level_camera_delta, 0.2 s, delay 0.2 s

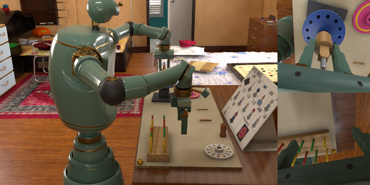R 154 550 1108, -1 100 0, -1 0 -100, 110. L 137 538 1800, -1 100 -1, 99 1 -15, 34. Base. Camera 730, -1 35 94, 100 3 0

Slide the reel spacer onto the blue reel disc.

R500500500 L500519500500500500467
